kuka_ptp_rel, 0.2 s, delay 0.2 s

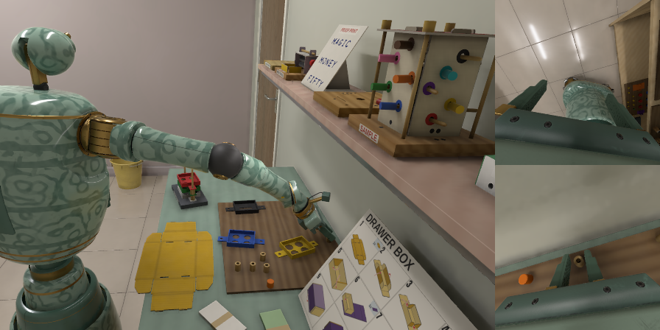R joints 83 82 -114 62 57 -36 -83, 402 -811 837, 30 -65 -70, -91 -42 0, 27. L joints 7 -3 -9 111 51 -142 63, 371 178 725, 0 0 -100, 0 -100 0, 110. Torso joints 297. Base. Camera -586 -897 1482, 85 34 -40, 38 -92 4

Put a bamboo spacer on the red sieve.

R: PTP_REL {A1 -0.10, A2 -0.13, A3 0.00, A4 -0.05, A5 -0.09, A6 0.00, A7 0.20}
R: GRIP(27.2)
